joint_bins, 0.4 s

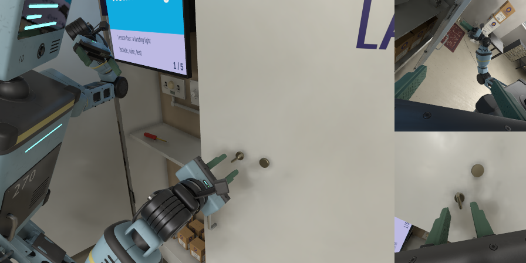R joints 65 13 -15 99 -107 53 12, 635 -62 1072, 53 85 0, 60 -38 -71, 35. L joints 82 73 29 141 130 -91 -118, 245 262 1249, 59 -64 -50, -47 -77 44, 110. Torso joints 398. Camera 630 -667 1425, -9 91 -40, 100 8 -4

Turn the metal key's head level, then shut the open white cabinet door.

139 115 124 111 121 125 124 50 129 129 127 128 128 129 128 255 128
